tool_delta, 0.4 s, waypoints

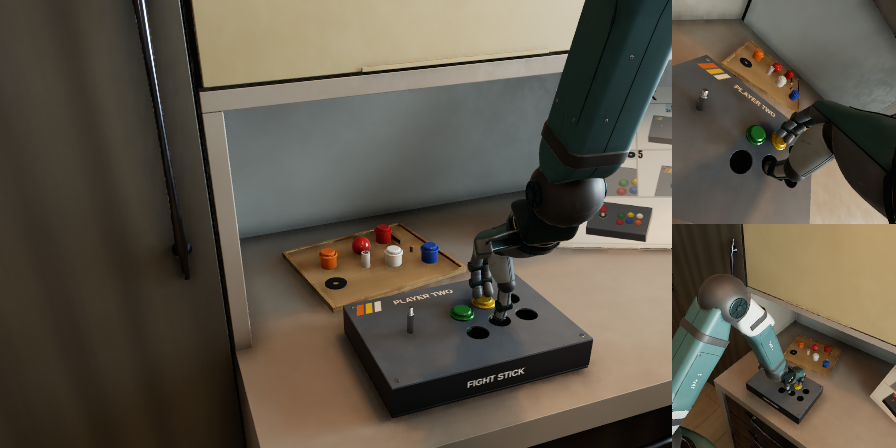R 195 443 687, -1 100 2, -18 -2 98, 42, tips 15 19 125, 23 76 127, 6 76 126. Camera 519, -2 42 91, 100 4 0

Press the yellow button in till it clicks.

R509539495501502502501t500499500i500500498m500500499
